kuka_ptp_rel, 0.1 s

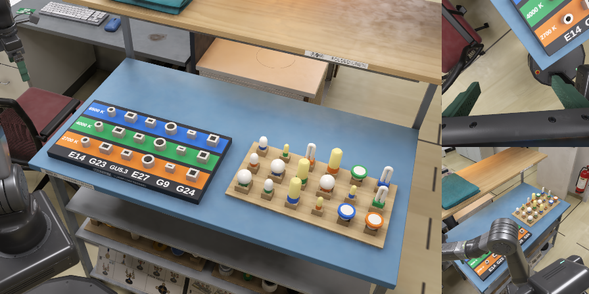R joints -72 21 84 0 75 72, 257 402 1130, 0 0 -100, 0 -100 0, 110. Torso joints 493. Base. Camera 69 -931 1997, 41 57 -71, 82 -57 1

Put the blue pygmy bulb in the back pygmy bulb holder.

PTP_REL {A1 -0.06, A2 0.05, A3 -0.04, A4 -0.02, A5 0.01, A6 0.06}
SET_base({forward 11.1, left -25.8, turn_left 1.85})
